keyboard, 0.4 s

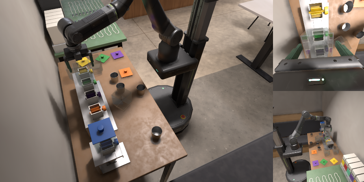R -305 613 702, 0 100 0, 92 0 38, 108. Base. Camera 912, -1 76 65, 100 1 0

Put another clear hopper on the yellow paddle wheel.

> a21 r40 w30
